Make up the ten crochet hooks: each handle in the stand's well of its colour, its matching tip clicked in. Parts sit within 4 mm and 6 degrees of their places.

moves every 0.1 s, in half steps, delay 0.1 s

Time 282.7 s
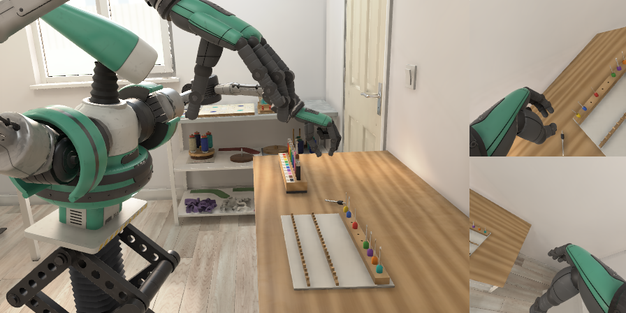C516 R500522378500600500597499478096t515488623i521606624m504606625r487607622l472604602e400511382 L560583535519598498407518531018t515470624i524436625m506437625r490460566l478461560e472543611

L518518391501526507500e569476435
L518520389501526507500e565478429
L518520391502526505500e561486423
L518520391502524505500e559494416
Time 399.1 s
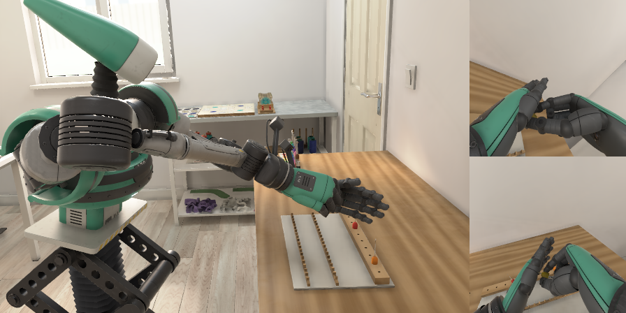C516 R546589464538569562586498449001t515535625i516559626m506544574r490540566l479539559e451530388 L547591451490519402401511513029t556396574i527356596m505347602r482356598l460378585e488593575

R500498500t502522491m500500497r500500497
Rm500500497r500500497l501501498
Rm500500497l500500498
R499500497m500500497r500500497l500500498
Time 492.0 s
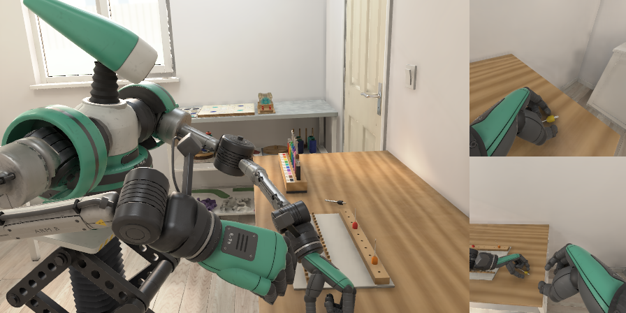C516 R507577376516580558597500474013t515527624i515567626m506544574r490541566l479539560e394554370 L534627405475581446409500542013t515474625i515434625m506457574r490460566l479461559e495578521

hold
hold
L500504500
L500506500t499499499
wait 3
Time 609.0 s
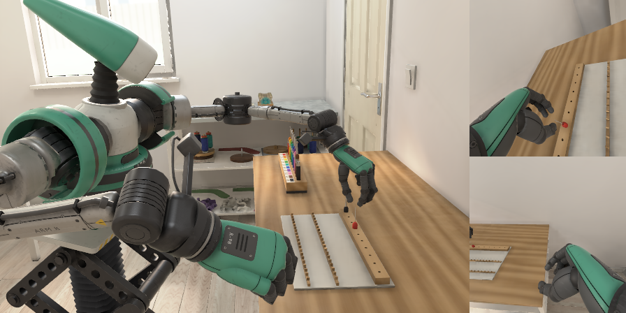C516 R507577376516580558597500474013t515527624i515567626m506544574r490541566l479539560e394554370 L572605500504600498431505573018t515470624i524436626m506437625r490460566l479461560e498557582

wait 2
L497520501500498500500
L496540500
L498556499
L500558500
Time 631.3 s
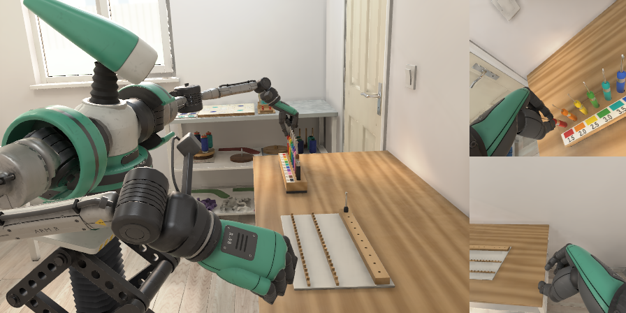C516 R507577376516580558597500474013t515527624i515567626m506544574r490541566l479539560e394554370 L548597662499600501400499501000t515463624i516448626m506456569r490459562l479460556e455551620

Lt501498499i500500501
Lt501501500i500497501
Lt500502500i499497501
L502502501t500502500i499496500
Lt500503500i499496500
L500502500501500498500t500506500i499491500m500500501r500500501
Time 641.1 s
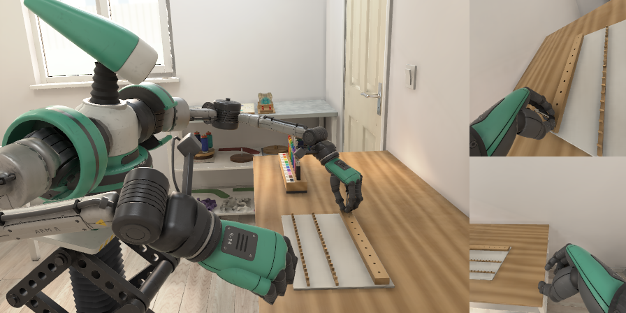C516 R507577376516580558597500474013t515527624i515567626m506544574r490541566l479539560e394554370 L572621527505600497431505572004t516462624i524442625m507442625r490460563l479461556e488563596

L499456502t500488496r500500497l500500498
L499434502
L499414502i498506498r500499497l500499498
L496404511t501487496l500499498
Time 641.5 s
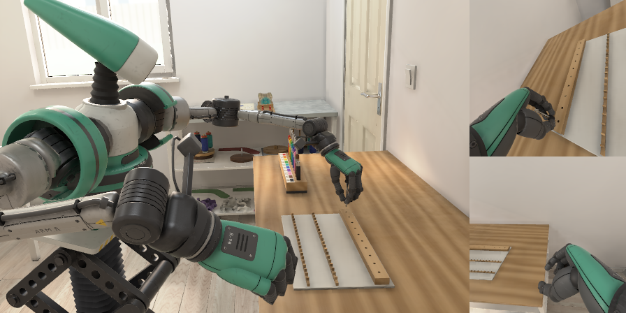C516 R507577376516580558597500474013t515527624i515567626m506544574r490541566l479539560e394554370 L572612527505600497431505572004t516462624i524442625m506443625r491460559l479460554e488561597

L486410529e486468520
L477422553i499507498r499499499l500499499e472470532
L467432577t501487495m500507497r499499499l500499499
L461444592499500502500t501485494i499508497m500508496
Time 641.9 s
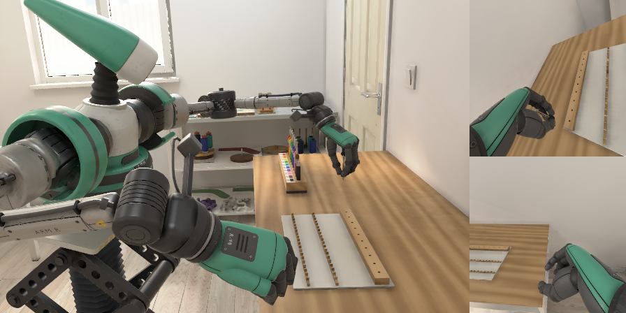C516 R507578376516580558597500474013t515527624i515567626m506544574r490541566l479539560e394554370 L570595531505600497431505572004t516462624i523442625m506443625r491459557l479459552e484555602

L458456600t501484494i498509497r500499499
L457464601499500502500
L455470603r500498499
L454472604497500501500
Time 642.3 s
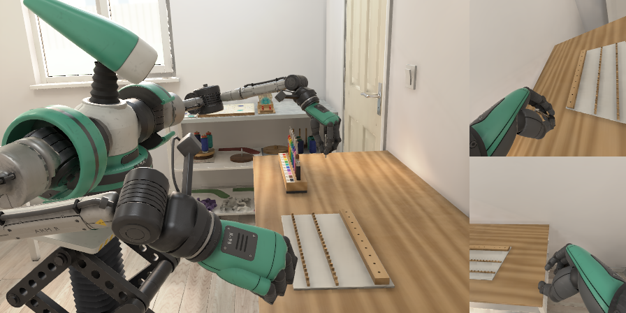C516 R507577376516580558597500474013t515527624i515567626m506544574r490541566l479539560e394554370 L561583553505600497431506572003t516461624i524442625m506443625r490458556l478458551e471552612

L456474605
L458484600
L463496588
L471518568
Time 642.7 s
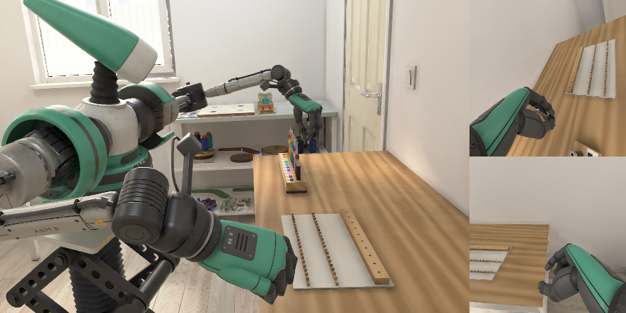C516 R507577376516580558597500474013t515527624i515567626m506544574r490541566l479539560e394554370 L551578574505600495431507572003t516461624i524442625m506443625r490457556l478458551e457550619

L483540543
L492558520
L498566506
L500560500
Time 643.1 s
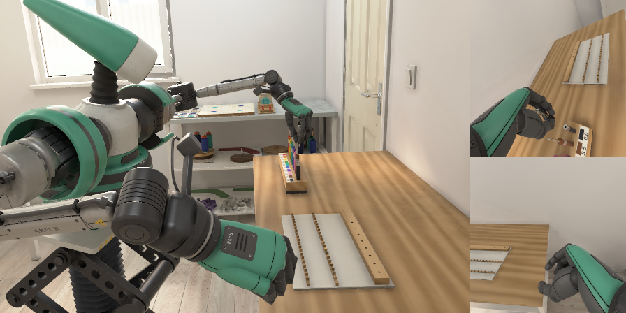C516 R507577376516580558597500474013t515527624i515567626m506544574r490541566l479539560e394554370 L547586585504600495431506572003t516461624i524442625m506443625r490457556l478458551e449550621

L500542500
L500526500
L500514500
L500508500
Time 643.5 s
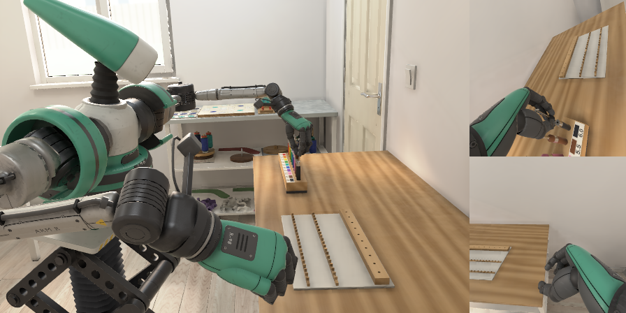C516 R507577376516580558597500474013t515527624i515567626m506544574r490541566l479539560e394554370 L547595585504600496431506572003t516461624i524442625m506443625r490457556l478458551e449550621

hold
hold
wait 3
L495498502498500499500t500485494i498509496
L490498504494500500500
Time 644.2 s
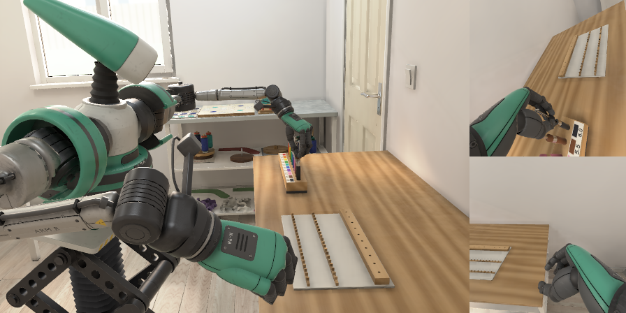C516 R507577376516580558597500474013t515527624i515567626m506544574r490541566l479539560e394554370 L547597585504600496431506572003t516461624i524442625m506443625r490457556l478458551e449550621

L491498505
hold
L502502501
L504508500
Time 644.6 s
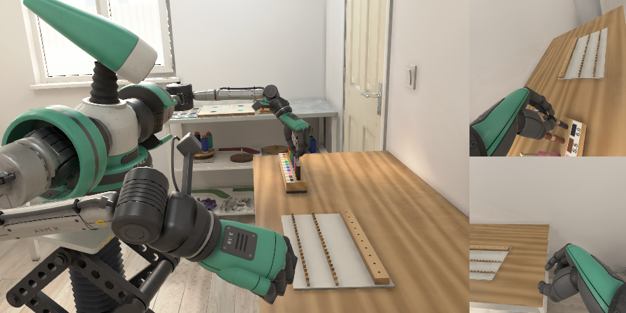C516 R507577376516580558597500474013t515527624i515567626m506544574r490541566l479539560e394554370 L546596585504600493431508572003t515462624i523443625m506443625r490457556l478458551e447550622

L503510499
L500510500
L497510501
L497512501
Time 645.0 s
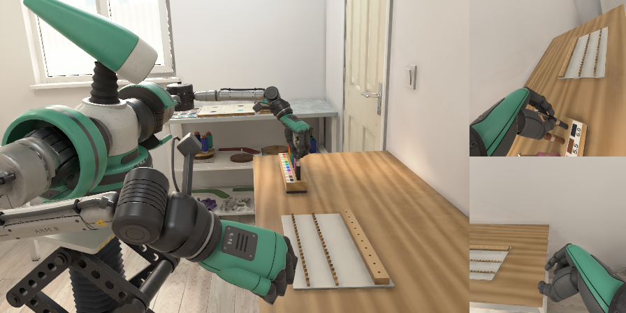C516 R507577376516580558597500474013t515527624i515567626m506544574r490541566l479539560e394554370 L546598585505600493431508572003t515462624i523443625m506444625r490457556l478458551e447550622

L500512500
hold
hold
hold
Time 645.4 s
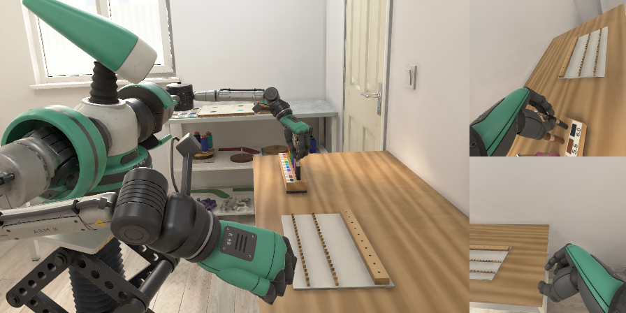C516 R507577376516580558597500474013t515527624i515567626m506544574r490541566l479539560e394554370 L546598585505600493431509572003t515462624i523443624m506444625r490457556l478458551e447550622

L500508500506500500500
L501506498512500503500
L503506497507500509500
L506506500500500517500
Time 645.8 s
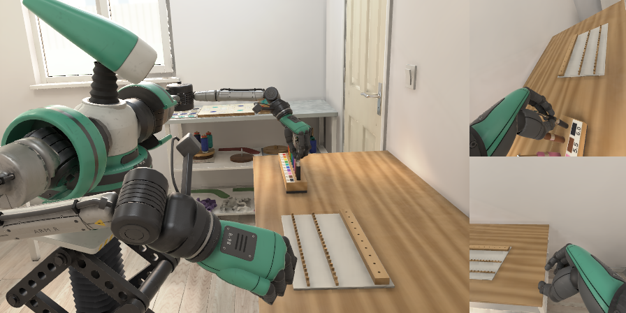C516 R507577376516580558597500474013t515527624i515567626m506544574r490541566l479539560e394554370 L546598585505600495431507572003t515462624i523443624m506444625r490457556l478458551e448550622

L505506504489500513500
L500508506480500501500
L494508509483498489500
L491508507493498480500e461498510
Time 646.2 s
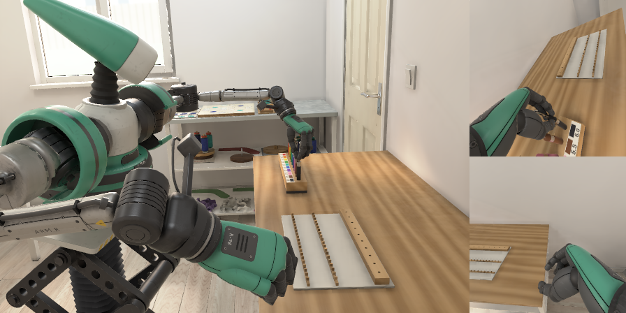C516 R507578376516580558597500474013t515527624i515567626m506544574r490541566l479539560e394554370 L547598585499599490430507572003t515462624i523443624m506444625r490457556l478458551e451550621

L492508499506500479500e465502507
L494508493517500485500
L500508494517500500500
L503508497512500513500
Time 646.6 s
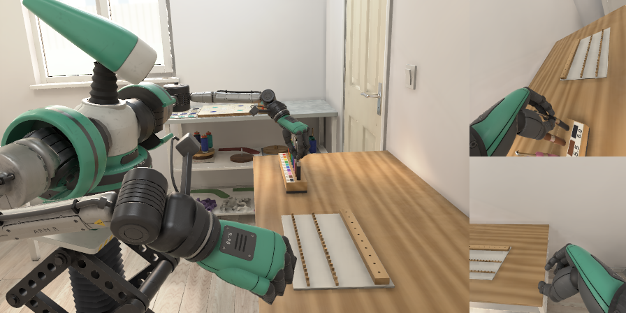C516 R507577376516580558597500474013t515527624i515567626m506544574r490541566l479539560e394554370 L546598585512599492431514571003t515462624i523443624m506444625r490457556l478458551e444550622

L504508501503500514500
L502510505494500509500
L500508504494500504500
hold
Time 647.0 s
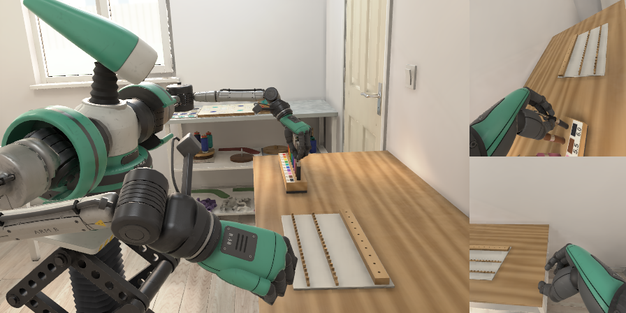C516 R507577376516580558597500474013t515527624i515567626m506544574r490541566l479539560e394554370 L546598585506600494431508572003t515462624i523443624m506444625r490457556l478458551e447550622

hold
hold
L499506497509500499500
L500506496516500502500
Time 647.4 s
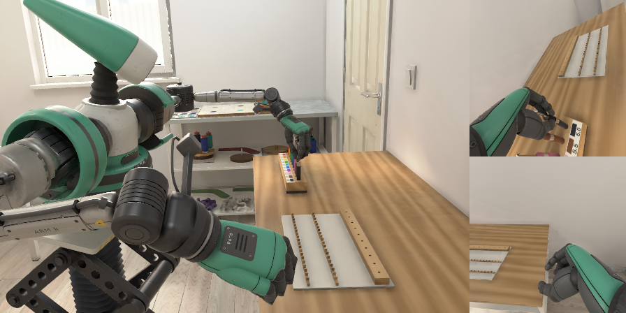C516 R507577376516580558597500474013t515527624i515567626m506544574r490541566l479539560e394554370 L546599585505600493431508572003t515462624i523443624m506444625r490457556l478458551e448551622

L503506497510500513500
L506508500496500522500
L506508507481500516500
L500508511473500502500
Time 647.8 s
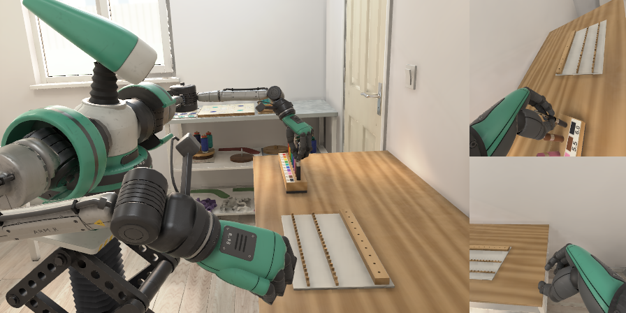C516 R507577376516580558597500474013t515527624i515567626m506544574r490541566l479539560e394554370 L547599585500600499430500572003t515462624i523443624m506444625r490457556l478458551e452551621

L494508510478498485500
L489508506490498472500
L487508499508498475500
L492508493519498484500
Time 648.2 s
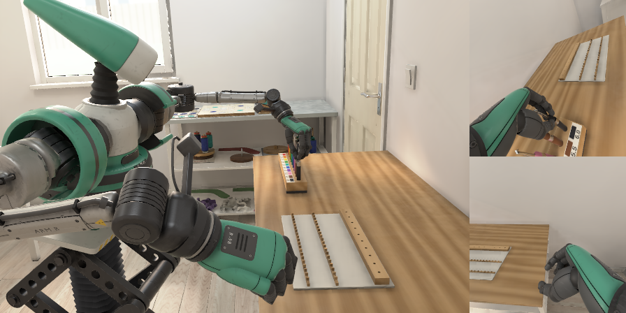C516 R507577376516580558597500474013t515527624i515567626m506544574r490541566l479539560e394554370 L547599586503599484431514571003t515462624i523443624m506444625r490457556l478458551e447550622

L500506494516500502500
L507506499506500517500
L506506500500500515500
hold
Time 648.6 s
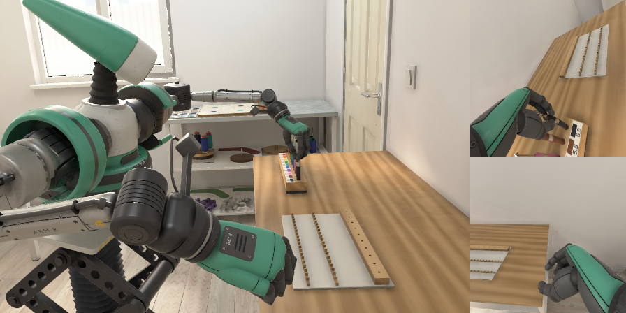C516 R507577376516580558597500474013t515527624i515567626m506544574r490541566l479539560e394554370 L546599585508599493431510571003t515462624i523443624m506444625r490457556l478458551e446550622

L499506502
hold
hold
L501506498506500502500
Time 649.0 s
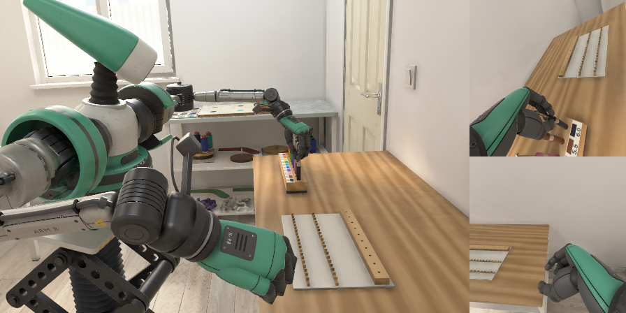C516 R507577376516580558597500474013t515527624i515567626m506544574r490541566l479539560e394554370 L546599585505600493431509571003t515462624i523443624m506444625r490457556l478458551e447550622

L499504497512500503500
L500502496513500501500
L499500497511500500500
hold
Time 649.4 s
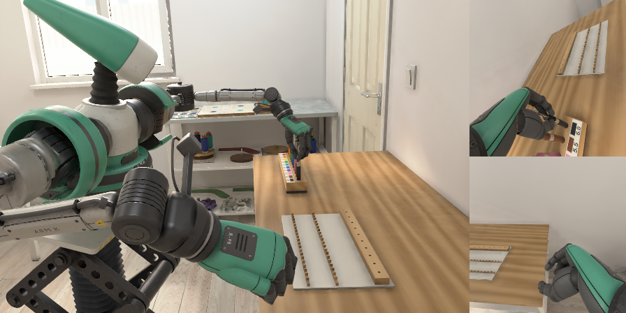C516 R507577376516580558597500474013t515527624i515567626m506544574r490541566l479539560e394554370 L546599585505600499430504572003t515462624i523443624m506444625r490457556l478458551e448550622

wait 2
Lt500492498i499504499m500504499
Lt501500500i500501500m500501500
Lt500501500i500499500m500499500
Lt500501500i500498500m500498500
Lt500501500i500497500m500497500
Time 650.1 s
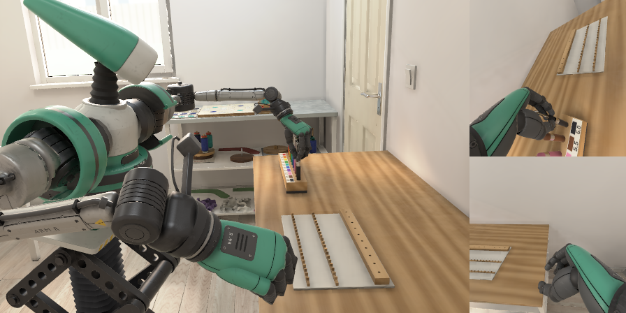C516 R507577376516580558597500474013t515527624i515567626m506544574r490541566l479539560e394554370 L546599585505600501430502572006t515464625i524442625m506443625r490457556l478458551e448550621

Lt500502500i500497500m500497500
Lt500507500i500493500m500494500r500502504l500501503
Li500495500r500501503
Li500497500r500502507l501502506
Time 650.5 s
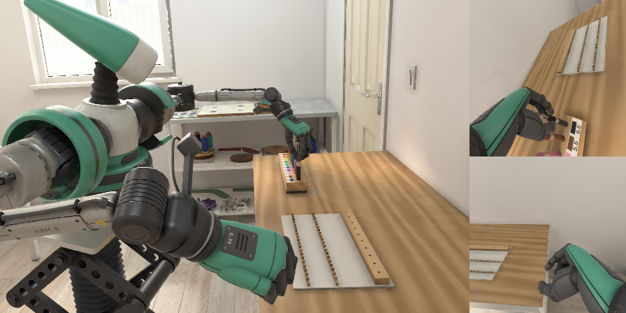C516 R507577376516580558597500474013t515527624i515567626m506544574r490541566l479539560e394554370 L546599585505600502430502572013t515466624i524438625m506439625r490457556l478459551e448550621

Lr500500504
L500492500r500500504l500500503
L501478498r500500502l500500502
L501460498499500502500r500500502l500500502
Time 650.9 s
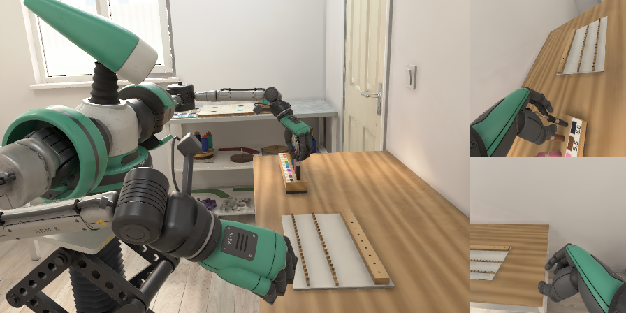C516 R507577376516580558597500474013t515527624i515567626m506544574r490541566l479539560e394554370 L546598585505600501430502572021t515471624i524435625m506435625r490458563l479461557e448550621

L501440498499500504500
L503434499498500506500r500501501
L503442497498500506500r500501501
L501460498498500506500
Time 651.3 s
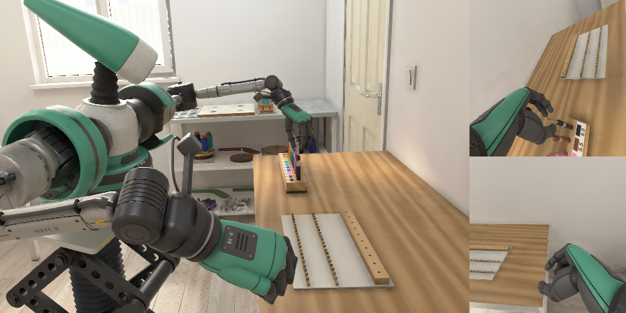C516 R507577376516580558597500474013t515527624i515567626m506544574r490541566l479539560e394554370 L546589584503600501430502572021t515471624i524435625m506435625r490458565l478461559e450550621

Lr500501501
L500496500
hold
hold
Lt500501500i500498501
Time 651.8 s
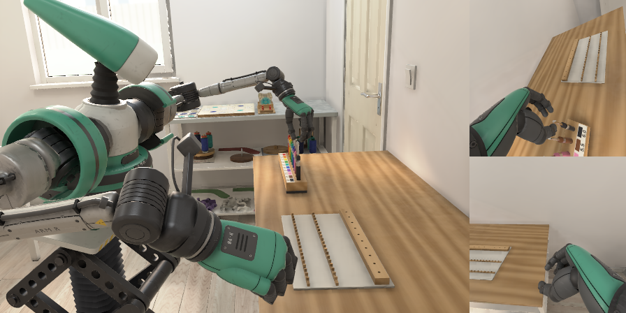C516 R507577376516580558597500474013t515527624i515567626m506544574r490541566l479539560e394554370 L547582584500600500430500572021t515471624i524435625m506435625r490460566l478461559e452550620

Lt500510502i499488503m500506496
Lt500524502i497474503m499519477
Lt500534500i493466499m500521461
Lt500531497i493472496m500513462
Lt500520496i494485495m501504474
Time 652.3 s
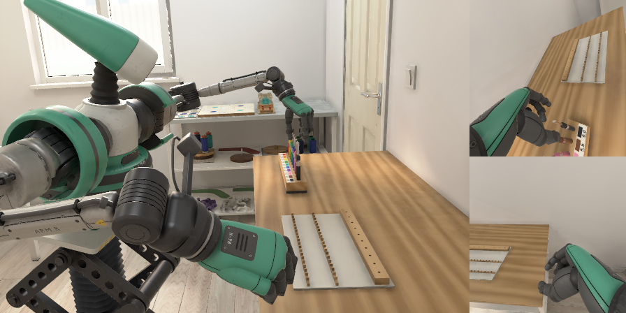C516 R507577376516580558597500474013t515527624i515567626m506544574r490541566l479539560e394554370 L547582584500600500430500572039t515486627i522416629m505449611r490460566l478461559e452550620

Li497494498
Lm500500494
Li500499500m500499496
hold
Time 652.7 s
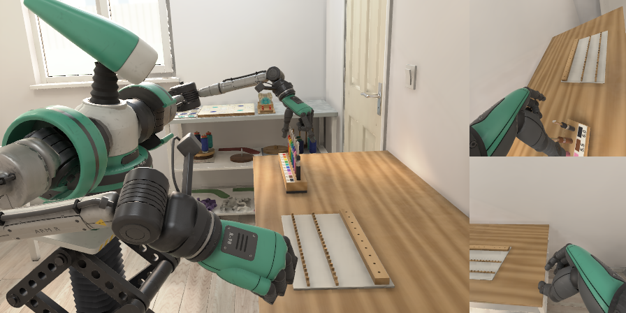C516 R507577376516580558597500474013t515527624i515567626m506544574r490541566l479539560e394554370 L547582584500600500430500572070t515512623i515394624m506458577r490460566l478461559e452550620

hold
Lt500489502i500505502
L500500500t500483502i500511502
Lt500484501i500511501
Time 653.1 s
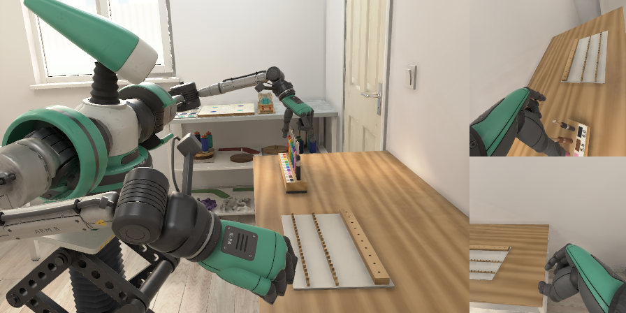C516 R507577376516580558597500474013t515527624i515567626m506544574r490541566l479539560e394554370 L547582584500600500430500572065t515507624i515397625m506456574r490460566l478461559e452550620

Lt500488500i500512500
Lt500490500i500511500
Lt500487500i500512500
Lt500486500i500512500
